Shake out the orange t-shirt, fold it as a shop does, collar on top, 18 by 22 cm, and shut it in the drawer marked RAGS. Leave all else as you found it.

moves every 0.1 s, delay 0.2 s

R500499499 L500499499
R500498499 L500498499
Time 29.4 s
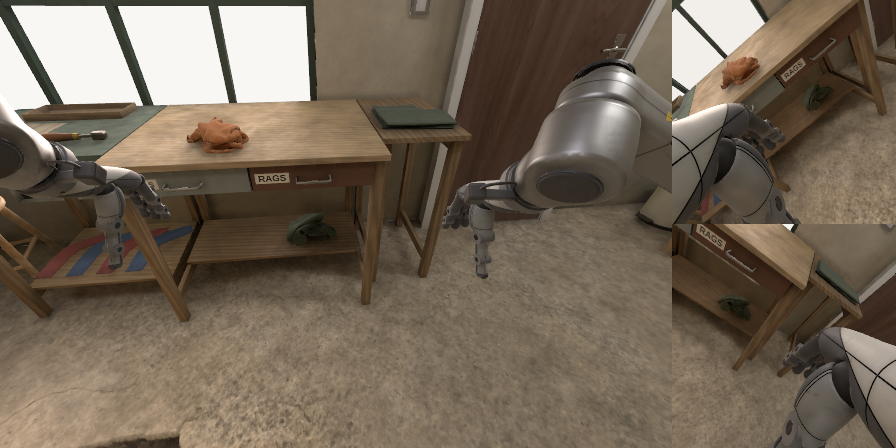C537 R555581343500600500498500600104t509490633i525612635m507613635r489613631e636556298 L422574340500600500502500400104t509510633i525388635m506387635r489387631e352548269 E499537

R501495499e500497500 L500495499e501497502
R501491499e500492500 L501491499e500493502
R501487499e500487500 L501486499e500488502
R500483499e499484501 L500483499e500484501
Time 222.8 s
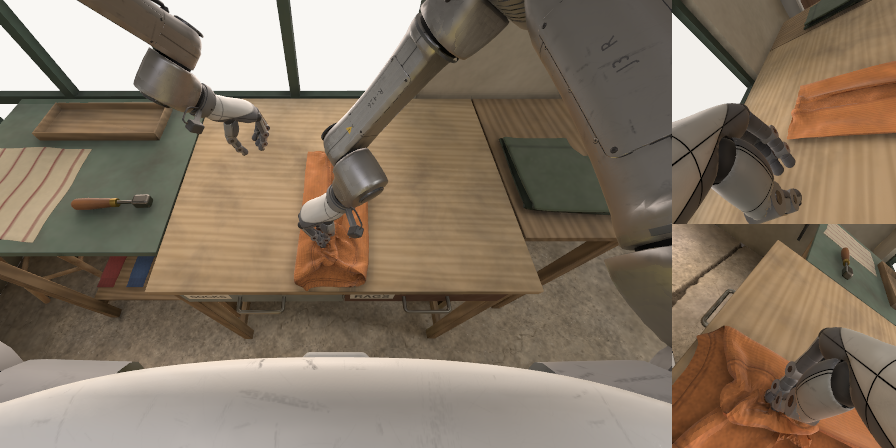C559 R494654331517598497403517514000t518550633i528553635m507551635r488551631e548524336 L449629382500600500418500442024t515470634i525429635m506429636r488429631e416506326 E500559

R507491497501500505500t503527487
R509490496501500506500t503527487
R510489497501500506500t503526487
R511491497501499506500t503526487
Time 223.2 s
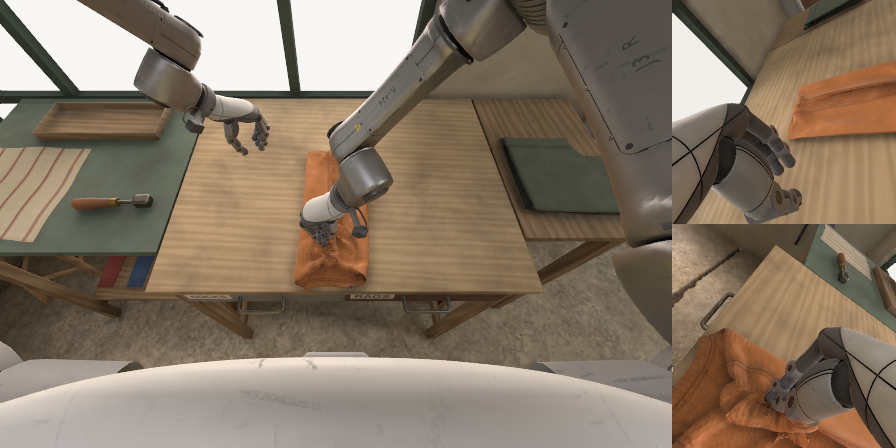C559 R496651331513599498402513514000t519550633i528554636m507551635r488551631e561526337 L449629382500600500418500442024t515470634i525429635m506429636r488429631e416506326 E500559

R512492497501499506500t503526487
R512494497500500506500t503526487
R510495497500500505500t503526487
R507497498501500503500t503526487
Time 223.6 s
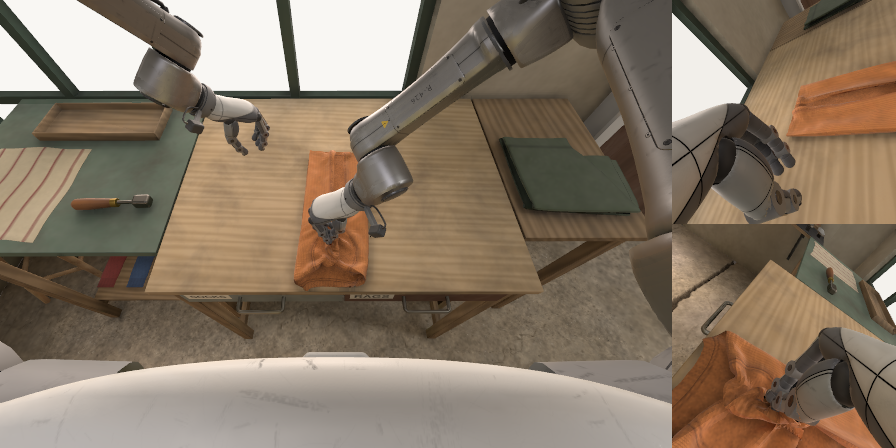C559 R499648330505600500401505513000t519550634i528554636m507551635r488551631e572528336 L449629382500600500418500442024t515470634i525429635m506429636r488429631e415506326 E500559

R504498498t503526487
Rt503526487
Rt503526487
Rt503526487
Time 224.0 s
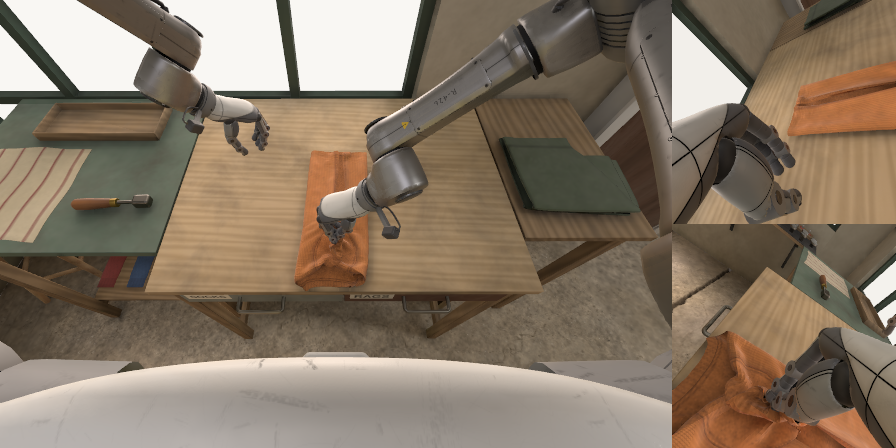C559 R501647330500600500401500514000t519550634i528554636m507551635r488551631e581531335 L449629382500600500418500442024t515470634i525429635m506429636r488429631e415506326 E500559

Rt503526487
Rt503526487
R500500499t503526487 L506500498500502501500
Rt503526487 L513502497499505502500
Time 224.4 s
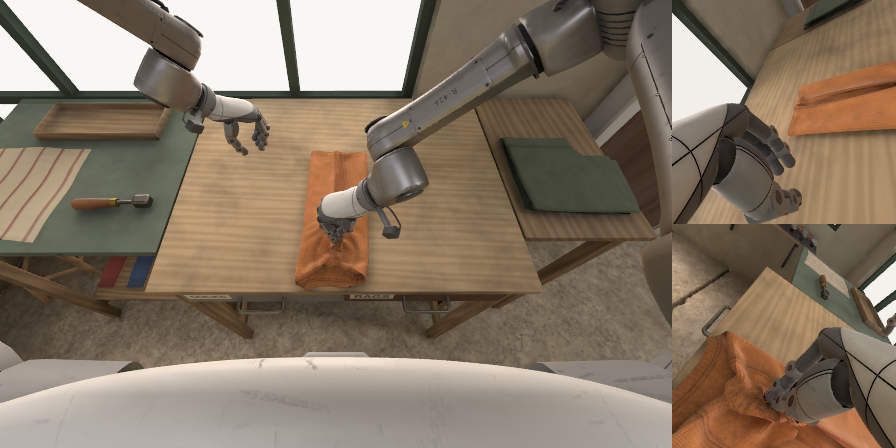C559 R502647330500600500401500514000t519550634i528554636m507551635r488551631e581530335 L449629382500600500418500442024t515470634i525429635m506429636r488429631e415506326 E500559

R501501500t503526487 L523505495499509502500
R503501501500501501500t503526487 L533507494499512503500
R503501501t503526487 L537509493499514504500
R503501501500501500500t503526487 L539509492499514504500
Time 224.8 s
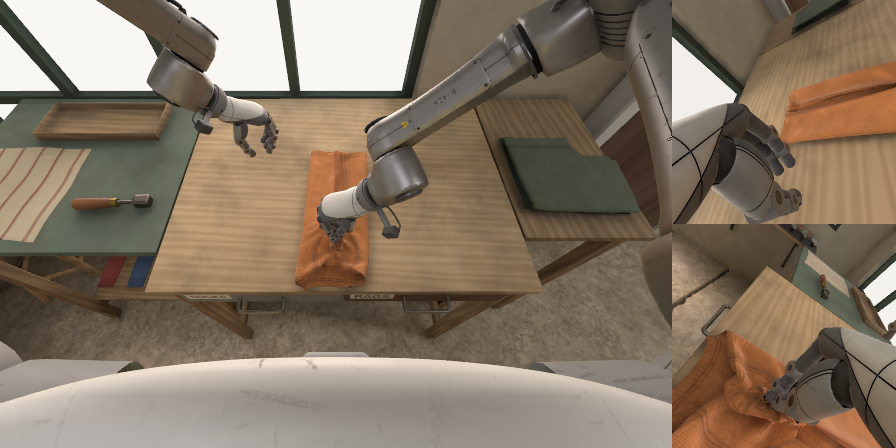C559 R502647331500600500401500514000t519550634i528554636m507551635r488551631e580530335 L455630381498600499413498450024t515470634i525429635m506429636r488429631e420506327 E500559

R502502501500501500500t503526487 L539509492498514504500
R501502501500501500500t503526487 L538508493499514504500
R501502501500501500500t503526487 L537508493499515504500
R502501501500501500500t503526487 L537509493499514504500
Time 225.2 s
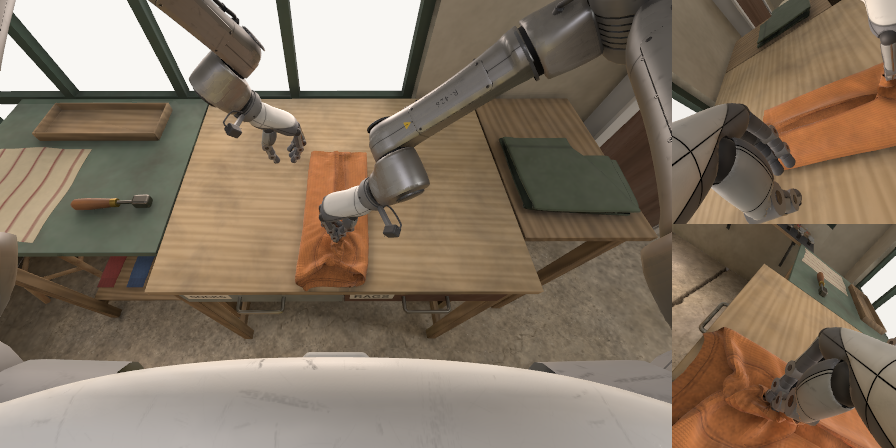C559 R502648332500600500401500515000t519550634i528554636m507551635r488551631e581531335 L470635379491600498405491469024t515470634i525429635m506429636r488429631e435509331 E500559

R502502501t503526487 L537510492498514504500
R503502501500501500500t503526487 L536511492499514504500
R503503502500502500500t503526487 L533515493499511503500
R504504503500504500500t503526487 L530519493500507501500
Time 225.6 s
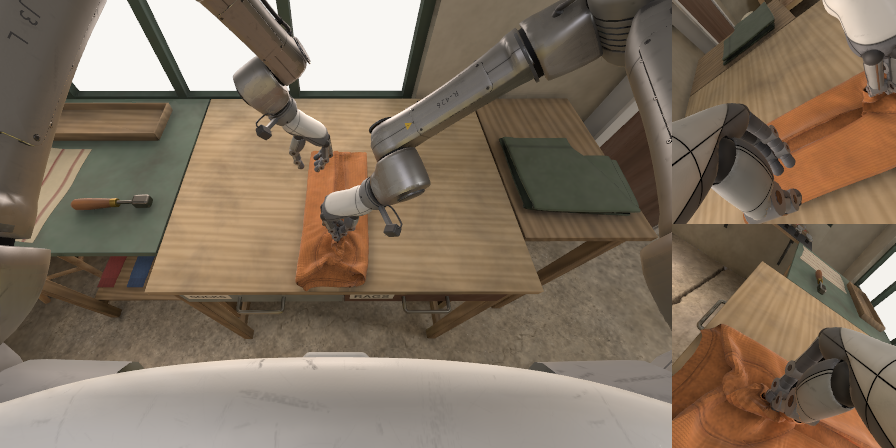C559 R503649333500600500401500516000t519550634i528554636m507551635r488551631e581532335 L485639376485599498402485489024t515470634i525429635m506429636r488429631e452513332 E500559

R504506504500505500500t503526487 L524524494500505500500
R505507504501505500500t503526487 L518528494
R504506502501503500500t503526487 L512527496
R502504500t503526487 L506522497
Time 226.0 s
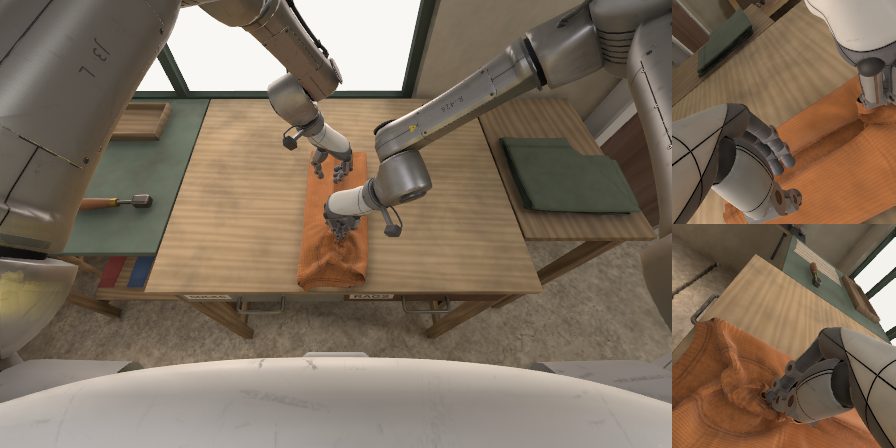C559 R505652335500600499402500522000t519550634i528554636m507551635r488551631e584535335 L497648374482598499402482500024t515470634i525429635m506429636r488429631e463521333 E500559

R501502499t503526487 L501512498501501500500
Rt503526487 L499505498
Rt503526487
R499499499t503526487 L499499499
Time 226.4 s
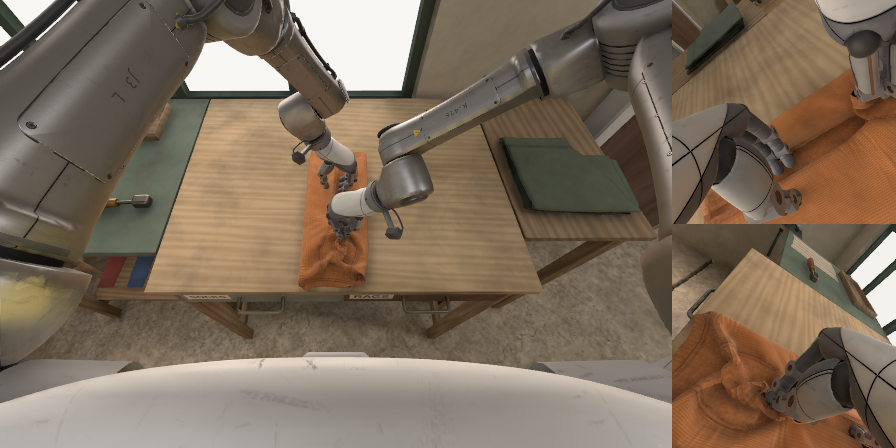C559 R506653335500600500403500524000t519550634i528554636m507551635r488551631e588539334 L499656373482598500402482501024t515470634i525429635m506429636r488429631e466530334 E500559

Rt503526487
Rt503526487
Rt503526487
R498499499t503526487 L499499500
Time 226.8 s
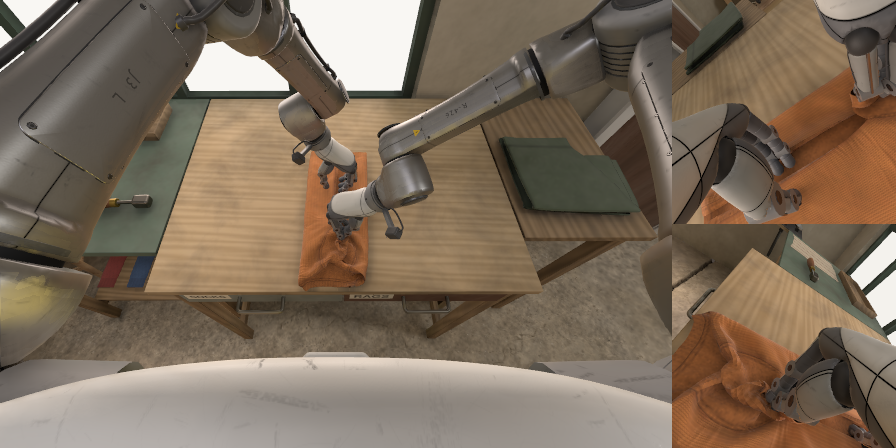C559 R506653335500600500403500524000t519550634i528554636m507551635r488551631e587538334 L499656373482598500402482501024t515470634i525429635m506429636r488429631e466530334 E500559

Rt503526487
Rt503526487
Rt503526487
Rt503526487
R499499498t503526487 L499499499
R497499498t503526487 L498499499
R496498497t503526487 L497499499
R494497497t503526487 L495500499
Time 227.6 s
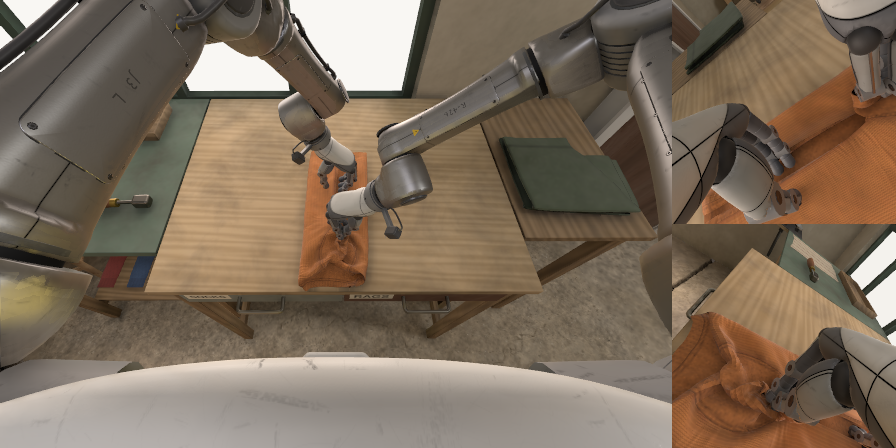C559 R505653335500600500403500524000t519550634i528554636m507551635r488551631e587538334 L499656374482598500402482501024t515470634i525429635m506429636r488429631e466530334 E500559

R492496496500499500500t503526487 L494500499
R491496496t503526487 L494500498
R491496496500499500500t503526487 L494499498
R492496497t503526487 L494499499
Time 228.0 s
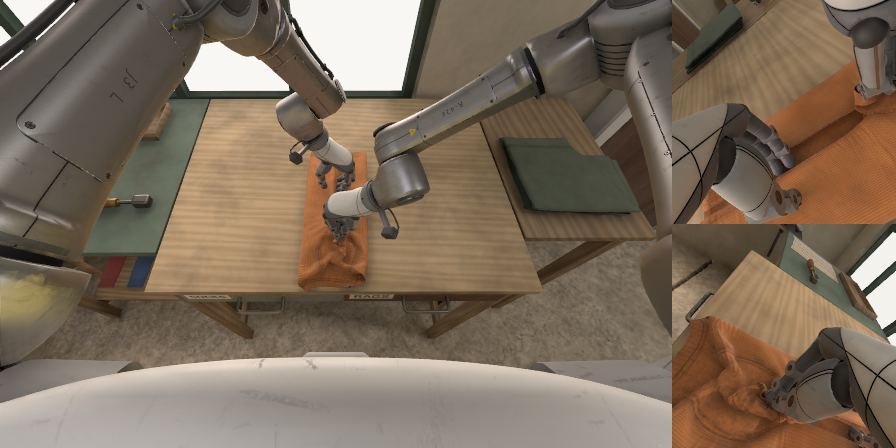C559 R503652335500600500403500523000t519550634i528554636m507551635r488551631e586538334 L498656374482598500402482501024t515470634i525429635m506429636r488429631e465530334 E500559

R492496497500499500500t503526487 L494499499
R492497496t503526487 L494499499
R492498496500498500500t503526487 L495499499
R492499495t503526487 L495499499
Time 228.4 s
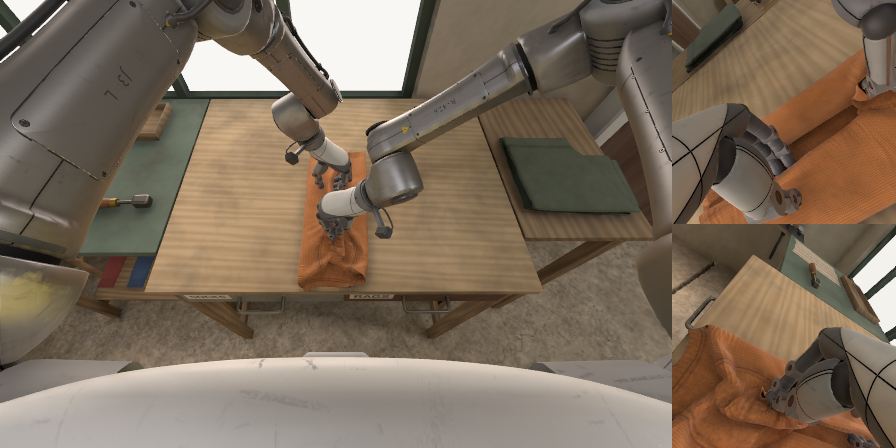C559 R500651334500600500402500522000t519550634i528554636m507551635r488551631e583537335 L496656374482598500402482501024t515470634i525429635m506429636r488429631e463529335 E500559

R492500496500498500500t503526487 L494500499
R492501496500497500500t503526487 L494500499
R492502496t503526487 L494499499
R492502496501498500500t503526487 L494499499
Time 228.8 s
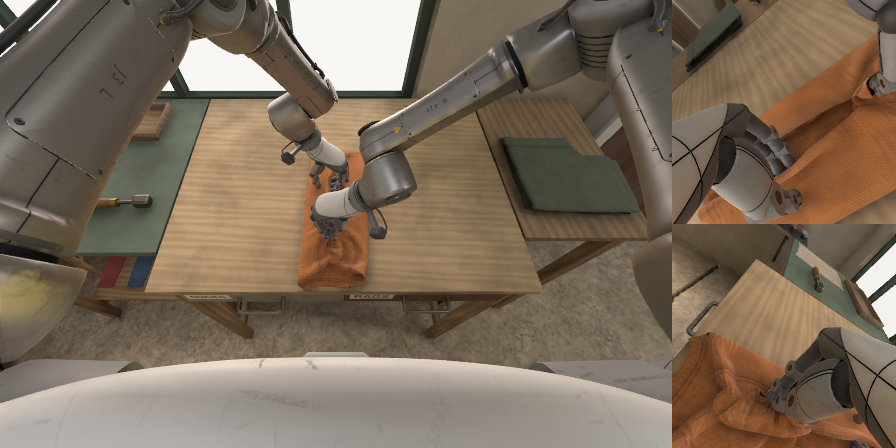C559 R497651332500600499402500519000t519550634i528554636m507551635r488551631e578536336 L493656374482598500402482501024t515470634i525429635m506429636r488429631e461529335 E500559

R493502496501498500500t503526487 L495499499
R494500496500497500500t503526487 L496499498
R495500497t503526487 L497499498
Rt503526487 L498499499
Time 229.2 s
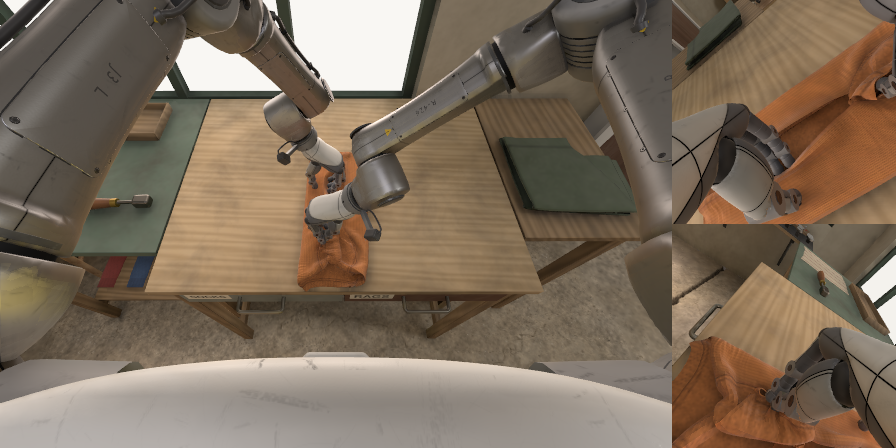C559 R494652332500600500401500516000t519550634i528554636m507551635r488551631e576537337 L491656374482598500402482501024t515470634i525429635m506429636r488429631e460529335 E500559

Rt503526487
Rt503526487
Rt503526487
Rt503526487
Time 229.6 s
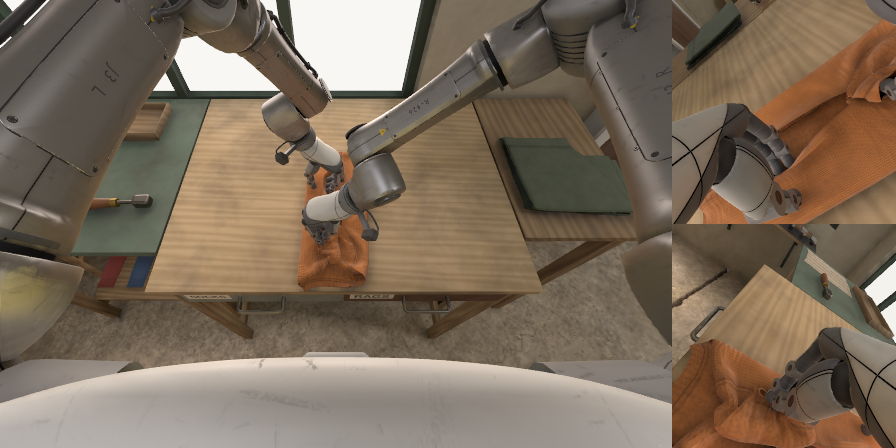C559 R493652331500600499401500514000t519550634i528554636m507551635r488551631e573536337 L491656374482598500402482501024t515470634i525429635m506429636r488429631e460529335 E500559

Rt503526487
Rt503526487
Rt503526487
Rt503526487
Rt503526487
Rt503526487
Rt503526487
Rt503526487
Rt503526487
Rt501516492i495489495m499498497r500505501
Rt498496499i497502499m500511501r500511501
Rt497486501i497513500m500515501r500515501
Rt497481502i499512500m500514501r500509499
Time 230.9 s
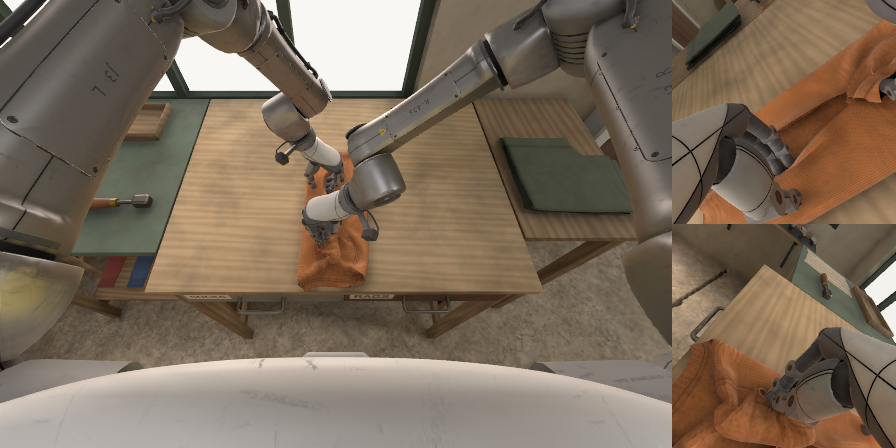C559 R493652331500600499401500514000t519551633i528555636m506551635r488553631e573536337 L491656374482598500402482501024t515470634i525429635m506429636r488429631e460529335 E500559

Rt497480501i499510499m500515500r500508499
Rt499491500m500506500
Rt500498500i499502500
Rm500499500
